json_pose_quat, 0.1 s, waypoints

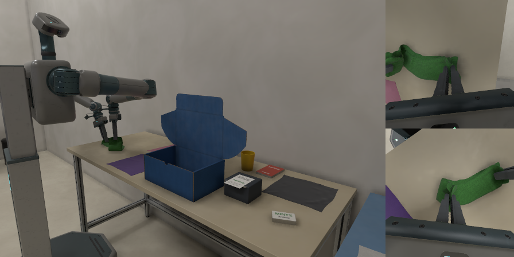R 419 157 84, 0 0 -100, 48 88 0, 6. L 416 333 24, 8 -39 -92, -19 90 -40, 8. Base. Camera -204 -1446 528, 61 76 -23, 78 -62 0
{"right": {"position": [0.419, 0.157, 0.084], "rotation": [0.001, -0.246, -0.969, 0.002], "gripper": 0.006}, "left": {"position": [0.416, 0.333, 0.024], "rotation": [0.022, -0.102, 0.974, -0.203], "gripper": 0.008}, "base": [0.000, 0.000, 0.000]}

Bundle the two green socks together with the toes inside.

{"right": {"position": [0.432, 0.172, 0.077], "rotation": [0.000, -0.224, -0.975, -0.002], "gripper": 0.005}, "left": {"position": [0.416, 0.332, 0.025], "rotation": [0.022, -0.102, 0.969, -0.225], "gripper": 0.006}}
